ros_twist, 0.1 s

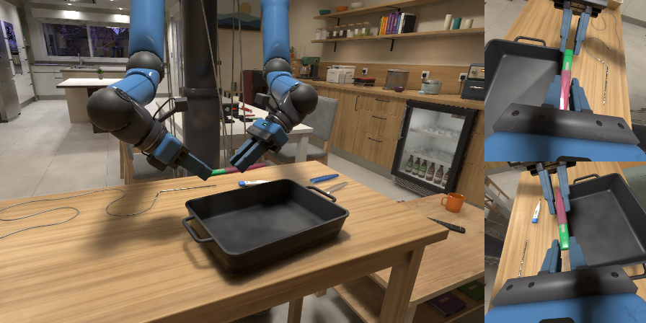R 521 -212 117, -2 76 -65, 100 2 -1, 20. L 518 -121 120, 2 -77 -64, -100 -3 0, 20. Base. Camera 1087 -399 352, -84 42 -34, 44 90 3

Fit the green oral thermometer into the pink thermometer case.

right_twist: {linear: {x: -0.003, y: 0.093, z: 0.001}, angular: {x: 0.00, y: 0.00, z: 0.00}}
right_gripper: {position: 0.000}
left_twist: {linear: {x: 0.000, y: 0.000, z: 0.000}, angular: {x: 0.00, y: 0.00, z: 0.00}}
left_gripper: {position: 0.000}
cmd_vel: {linear: {x: 0.000, y: 0.000}, angular: {z: 0.00}}
